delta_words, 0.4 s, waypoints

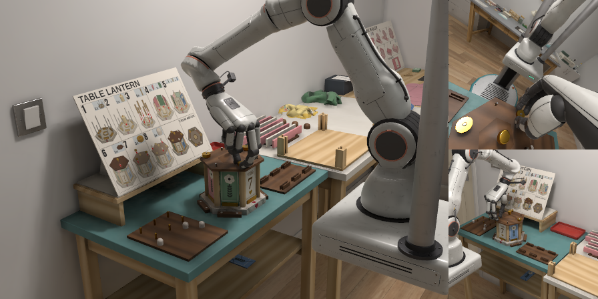R 31 555 1382, 0 100 0, 71 0 -70, 12, tips 22 49 175, 34 83 178, 8 83 178, -15 61 80, -31 59 72. Base. Camera 720, -1 35 94, 100 3 0

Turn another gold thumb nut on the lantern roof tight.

R near 1 cw 4 close 12t508527490i497487495m500487493r500500500l501500500 B500500500
